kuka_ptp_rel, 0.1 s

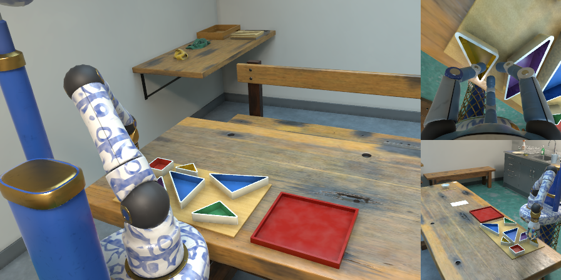R joints -72 39 -32 108 29 42 98, 365 326 52, 0 0 -100, 26 -97 0, 22, tips 0 -19 147, 16 9 147, -16 9 147. Torso joints 479. Base. Camera -468 -534 790, 75 48 -44, 50 -86 -9

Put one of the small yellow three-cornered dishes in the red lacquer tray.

PTP_REL {A1 0.16, A2 0.28, A3 0.21, A4 0.00, A5 0.19, A6 -0.29, A7 -0.14}
GRIP(11.5)
SET_index({index_x -0.3, index_y -1.1, index_z 0.1})
SET_middle({middle_x 1.3, middle_y -1.1, middle_z 0.1})
